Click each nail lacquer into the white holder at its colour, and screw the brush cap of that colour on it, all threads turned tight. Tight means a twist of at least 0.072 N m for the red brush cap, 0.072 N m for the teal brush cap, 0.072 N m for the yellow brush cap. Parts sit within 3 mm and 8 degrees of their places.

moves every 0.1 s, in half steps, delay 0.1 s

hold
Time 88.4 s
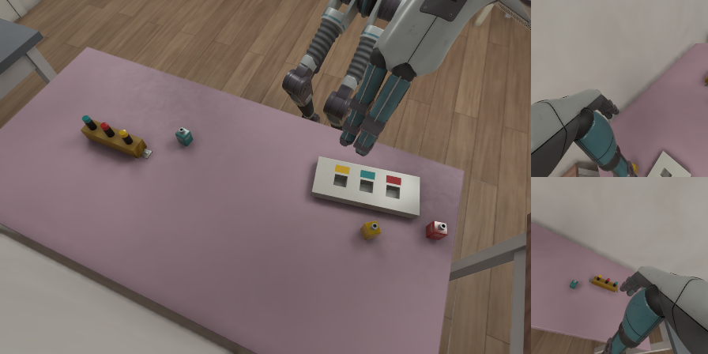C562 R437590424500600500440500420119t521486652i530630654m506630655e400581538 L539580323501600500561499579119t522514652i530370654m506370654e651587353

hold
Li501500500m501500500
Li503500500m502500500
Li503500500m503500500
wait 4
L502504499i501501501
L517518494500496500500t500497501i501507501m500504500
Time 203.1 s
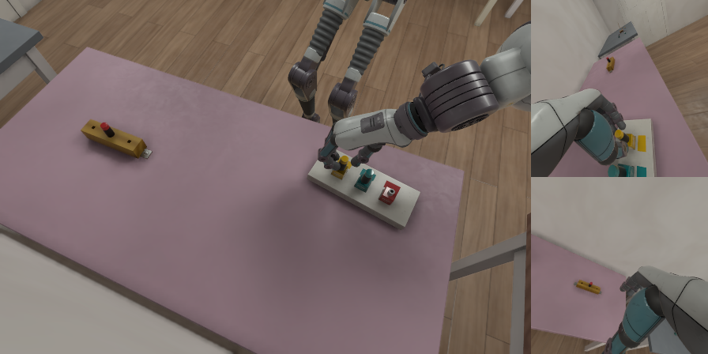C562 R421560436500600500440500420119t521486652i530630654m506630655e404567549 L544642339502600501600498499023t522464653i533420654m509420654e673559367

L499498503499442503500
L499498503499444503500
L499498503498442501500
L499500503498438501500
L499500503498436501500
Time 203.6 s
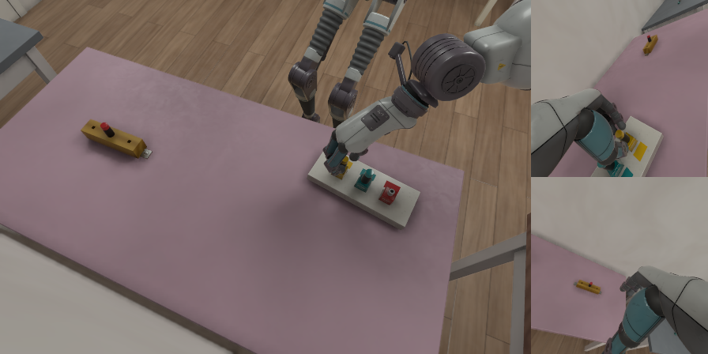C562 R421560436500600500440500420119t521486652i530630654m506630655e404567549 L544642339501600501586499551023t522464653i533420654m509420654e677559370

L498498501498430501500
L498500501497422499500e452500468
L496500501499414498500
L496500501499406498500
L496500501499400498500e396500446
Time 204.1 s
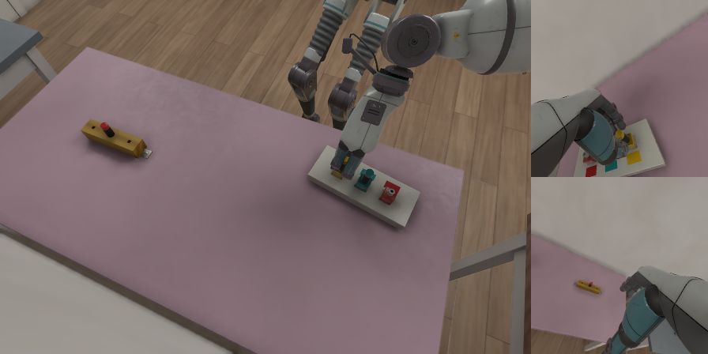C562 R421560436500600500440500420119t521486652i530630654m506630655e404568549 L544642339500600501532499595023t522464653i533420654m509420654e668560364

L496502501499396496500
L496500501499396496500
L497502503501396496500e384516461
L497502503501400496500e397508469
L496500501501418496500e413492478
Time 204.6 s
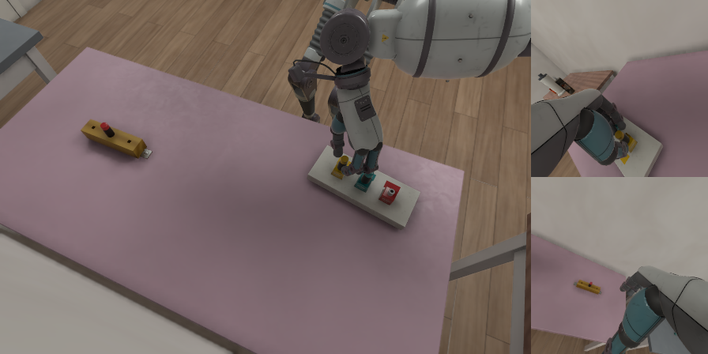C562 R421560436500600500440500420119t521486652i530630654m506630655e404567549 L544642339499600500442499582023t522464653i533420654m509420654e642563352

L498500501501440496500e440478486
L500498500501468496500
hold
L501500502501498497500
hold
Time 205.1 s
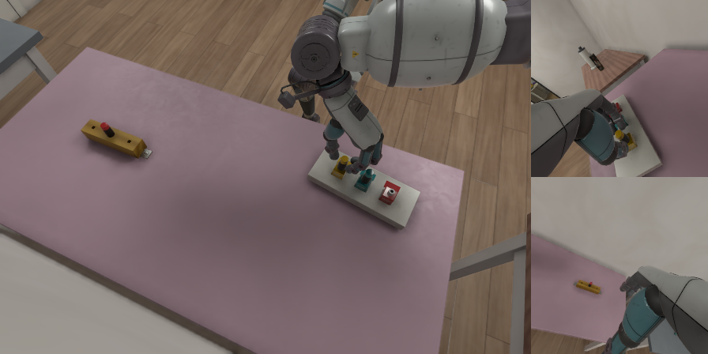C562 R421560436500600500440500420119t521486652i530630654m506630655e404567549 L543642339501600500417501555023t522464653i533420654m509420654e629561349

hold
L497500499500502500500t500499500i500501500e497484499
L497500499500504500500t500496500i500504500m500504500e497478499
L499498498500504500500e500482500
L500500500500504500500t500497500i500504500e500484500
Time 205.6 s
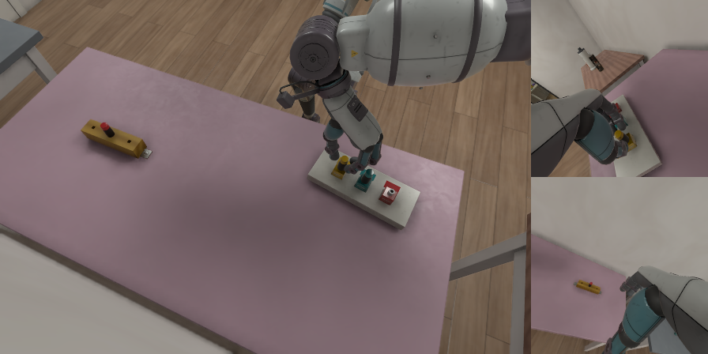C562 R421560436500600500440500420119t521486652i530630654m506630655e404568549 L543642339501600500417501556019t522461653i533422654m509422654e628558349

L500500500500508500500t500497500i500504500m500504500e504488501
L501500502500516500500t500497500i500504500e507490502
L500498500500534500500t500497500i500505500m500504500
L503500501500556500500t500497500i500499500m500504500
L503500501500580500500t500499499i500502499m501500500e566488517
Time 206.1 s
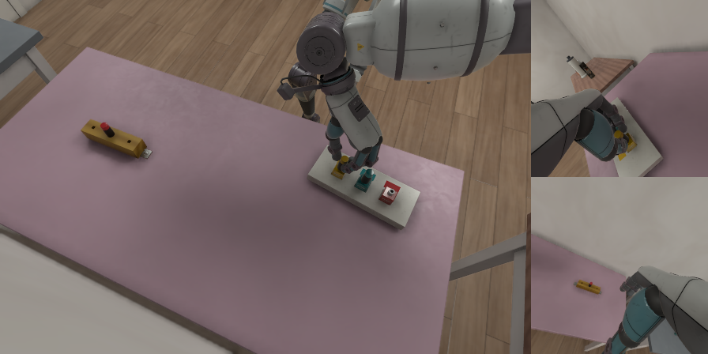C562 R421560436500600500440500420119t521486652i530630654m506630655e404568549 L543642339501600500430501571010t522458653i534427655m509427654e630555349

L503502501498594501500t500492497i499505498m500502498
L504502501499602503500t501485495i498509497m499505497
L504500499499602503500t501483495i498509497m499507497
L504500499499602503500
L505500496499602503500e614504557
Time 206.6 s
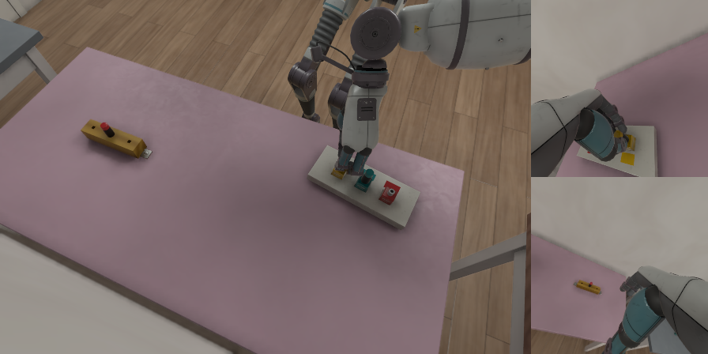C562 R421560437500600500440500420119t521486652i530630654m506630655e404568549 L544642339502600499509501600007t522456652i533428654m508428653e653555356

L505500496501594502500
L502500495501584504500
L503500497501576504500
L503500497501566504500
L501500496501558502500e517494511
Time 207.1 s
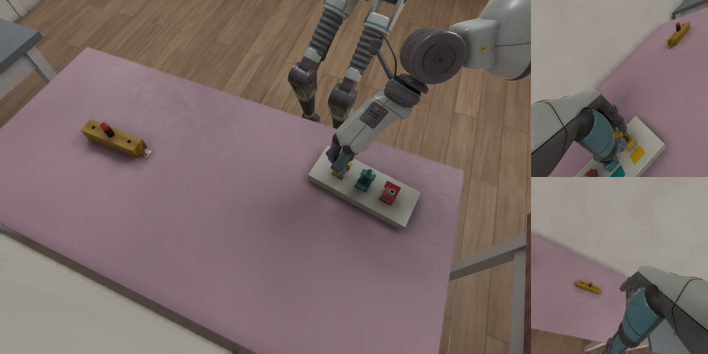C562 R421560436500600500440500420119t521486652i530630654m506630655e404567549 L544642339501600499578500563007t522455652i533428654m509428653e674556368

L501500496501556502500
L501500496501556502500
L501500496501554502500
L499500496500552500500
L498502494500554500500e483514489
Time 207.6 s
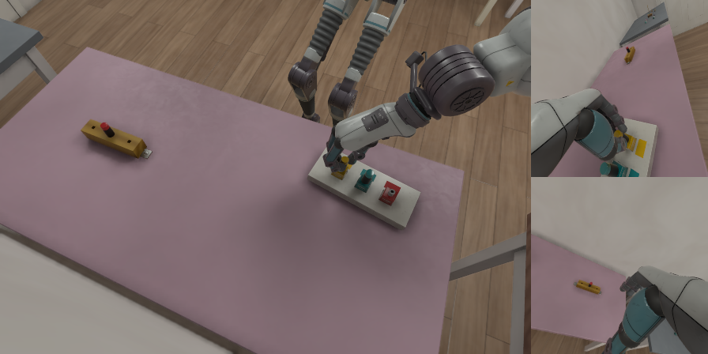C562 R421560437500600500440500420119t521486652i530630654m506630655e404567549 L544642339499600499599501517007t522455652i533428654m509428653e676555369

L498502494502558499500e480530486
L499500496502562499500
L499502496502566499500
L497502497502576499500
L497502499502586499500
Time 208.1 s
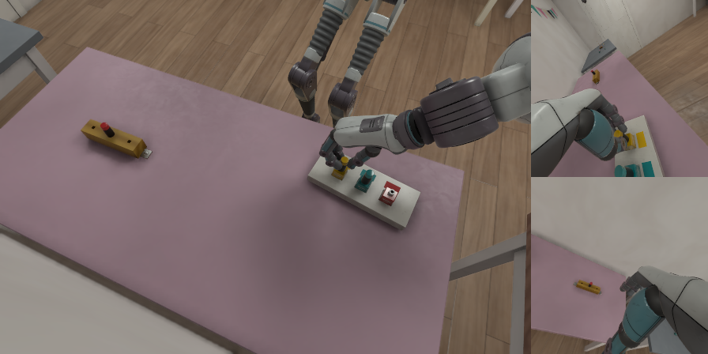C562 R421560436500600500440500420119t521486652i530630654m506630655e404567549 L544642338499600499592501461007t522455652i533428654m509428653e670559365

L496502499502582499500e424506461
L496502499501568497500
L496502501501544497500
hold
hold
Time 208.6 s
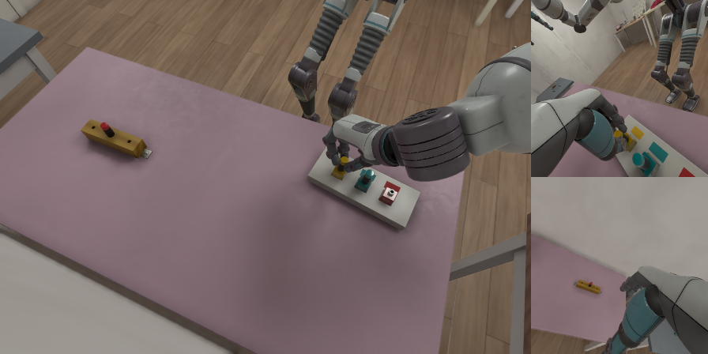C562 R421560436500600500440500420119t521486652i530630654m506630655e404567549 L544642338498600500556501417007t522455653i533428654m508428653e654561357

hold
Lt501486495i499507498
L498502501500496500500t500494498i499503499m500502499
Lt500501500i500499500m500499500
hold
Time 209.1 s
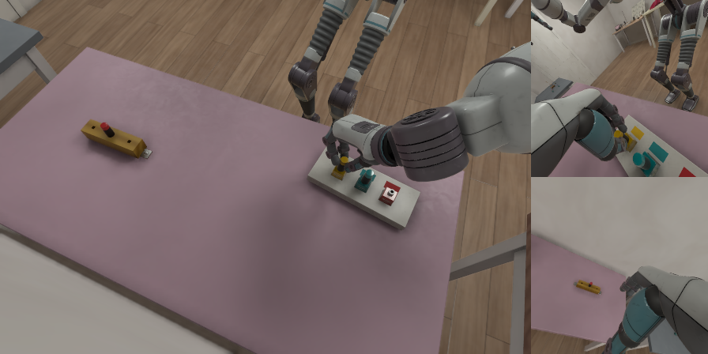C562 R421560436500600500440500420119t521486652i530630654m506630655e404567549 L544642338499600500557501418008t522456653i533428654m509428653e654561357

L498502501499496498500i500499500m500499500
L498502501499488498500t500500499i500499500m500499500
L501500502502468499500t500501500i500498500m500498500e527494511
L501500502500448500500t500505500i500494500m500495500
L503498501500430500500t500506501i500494500m500495501
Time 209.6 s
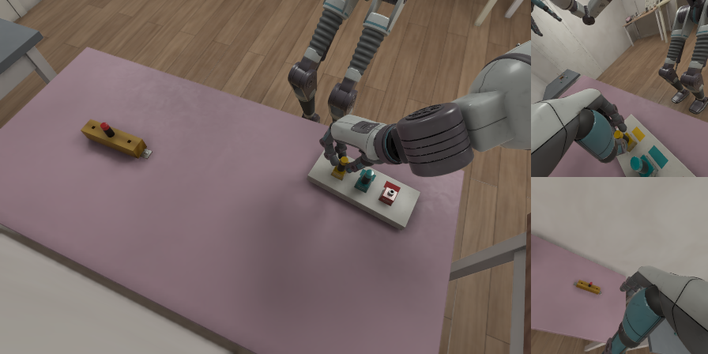C562 R421560436500600500440500420119t521486652i530630654m506630655e404567549 L544643338500600500569500428013t522459653i534426654m508425653e656561358

L501494502500418500500e569490537
L501496502501420502500t500502500
L499496503499430503500
L501500502499436503500
L500498500498438501500m501499500e533488520
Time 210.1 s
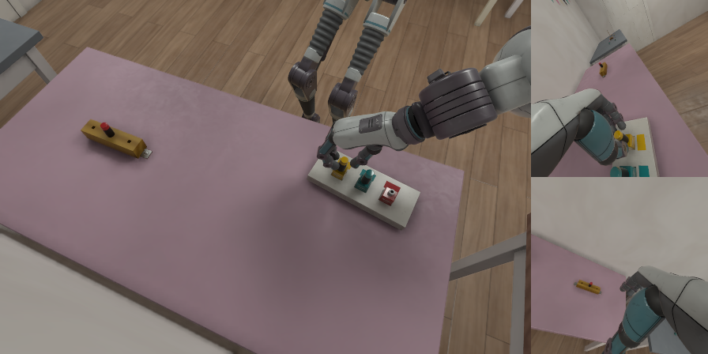C562 R421560437500600500440500420119t521486652i530630654m506630655e404567549 L544642339501600500599499487023t522464653i534420654m508421654e671559366

L500498500500440500500
L499496503501442502500
L499498503499442503500
L501500502498440501500
L500500500498438501500
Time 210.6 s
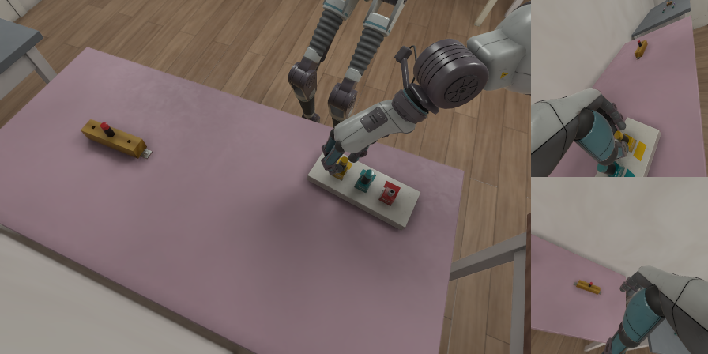C562 R421560436500600500440500420119t521486652i530630654m506630655e404568549 L544642339501600501591499541023t522464653i534420654m509420654e676558369

L500500500498438501500
L498500501498434501500
L498500501499424498500
L498500501499414498500
L498502501499406498500e415502452
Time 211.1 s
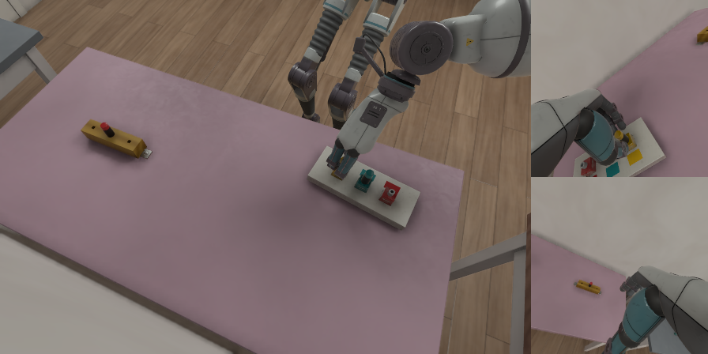C562 R421559436500600500440500420119t521486652i530630654m506630655e404568549 L544642339500600501549499587023t522464653i534420654m509420654e672560366

L498502501499400498500
L496500499499396496500e380502445
L496504501501394496500
L496500499501394496500e381516460
L498502501501396496500e397516469
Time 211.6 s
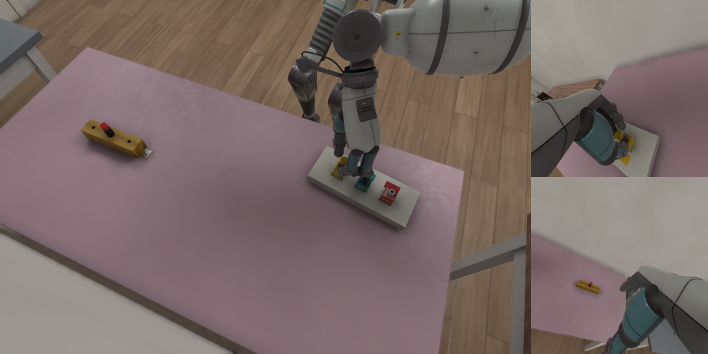C562 R421560436500600500440500420119t521486652i530630654m506630655e404567549 L543642339498600500459499591023t522464653i534420654m509420654e647562354

L499500503501412496500e415496477
L499500503502434495500e431480485
L500498500502462495500
Le480490497
L501500502501498497500
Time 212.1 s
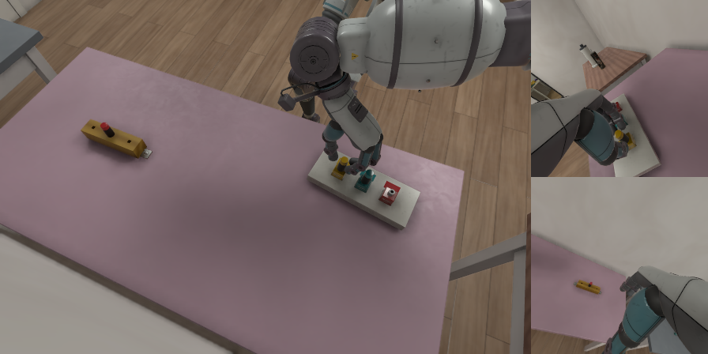C562 R421560436500600500440500420119t521486652i530630654m506630655e404567549 L543642339500600500415500552023t522464653i534420654m509420654e629561349

hold
Lm500501500
L500500500500502500500t500496500i500504500m500505500e502490499
L501500497500504500500e500484500
L502500499500504500500i500504500m500505500e500482500
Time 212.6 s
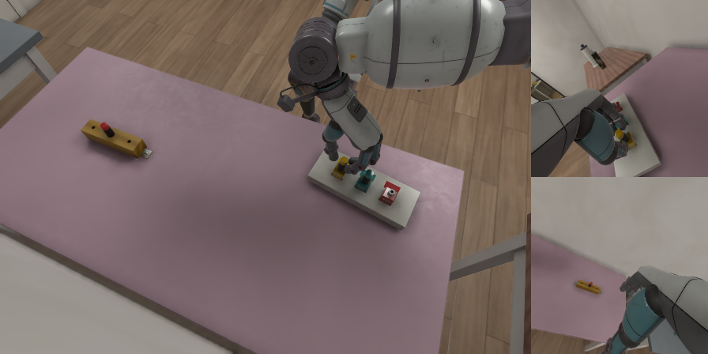C562 R421560436500600500440500420119t521486652i530630654m506630655e404567549 L543642339500600500415500553019t522462653i534422654m509423654e628560349

L500500500500504500500t500497500i500504500m500505500e500482500
L500500500500506500500t500497500i500504500m500505500e500486500
L500498500500514500500i500499500m500505500
L500500500500534500500t499500501i500499500m499500500
L500500500500554500500t500491497i499506498m499505497
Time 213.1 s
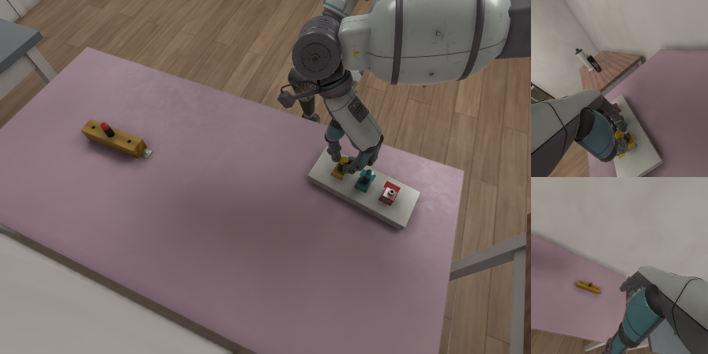C562 R421560436500600500440500420119t521486652i530630654m506630655e404568549 L543642339501600500420500561011t522458653i534425655m510429655e628556349

L503500501500576500500t502480493i498512497m499510495e559486515
L503500501498594501500t504470487i497516494m499515492
L503500501499602503500t503470487m499515492
L504500501501602502500i497516494m499515492
L504500501501602502500t503471488
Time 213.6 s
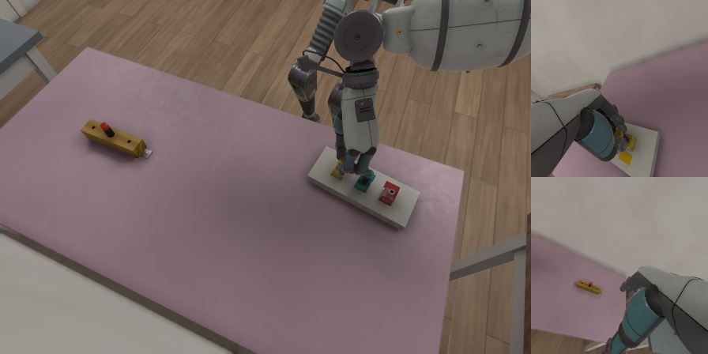C562 R421560436500600500440500420119t521486652i530630654m506630655e404567549 L544643339502600500486500599006t522455652i533427654m509430654e646554354

L504500501501602502500e618508555
L503500501501596504500
L502502499501588504500e578500544
L502504499501580504500
L502504499501568502500
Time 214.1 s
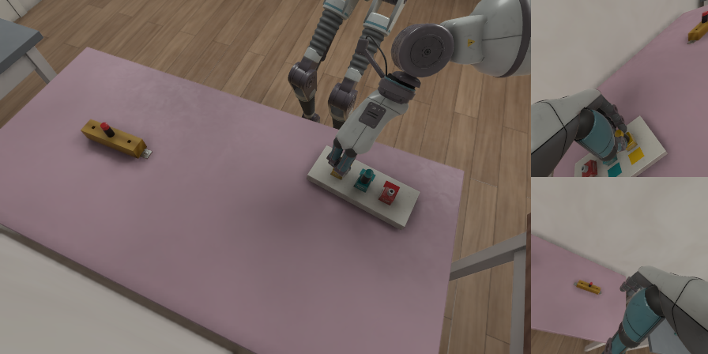C562 R421559436500600500440500420119t521486652i530630654m506630655e404568549 L544643339501600499567500574006t523455652i534427654m509430654e671556366

L502506499503560501500
L502508499503558501500
L502508499503556501500e499490498
L501508497503554501500
L501508497502550499500
